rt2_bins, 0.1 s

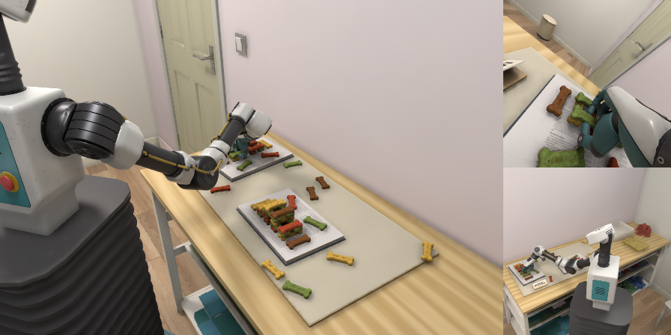R 629 -268 34, 11 12 -99, 65 75 16, 7, tips 18 31 106, 18 62 107, 6 45 65, -10 42 58, -22 41 52. Base. Camera -569 -729 734, 81 28 -51, 30 -95 -5

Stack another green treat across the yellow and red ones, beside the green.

0 128 128 128 128 131 128 255 127 127 128 128 128 128 128 128 128 128 128 128 128 128 128 128 128 128
